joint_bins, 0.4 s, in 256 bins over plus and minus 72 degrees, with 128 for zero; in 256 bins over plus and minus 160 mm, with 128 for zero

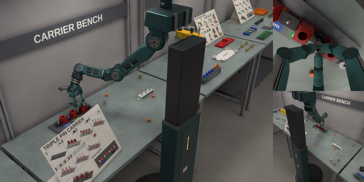R joints -23 38 55 39 -84 102, 528 267 88, 0 0 -100, 18 -98 0, 14, tips 0 -14 152, 12 7 152, -14 8 152. Torso joints 831. Base. Camera -882 1165 1174, 59 -62 -52, -73 -69 -1

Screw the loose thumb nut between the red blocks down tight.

120 113 156 88 161 219 24 128 127 128 128 128 128 129 128 128 128 128 128 128
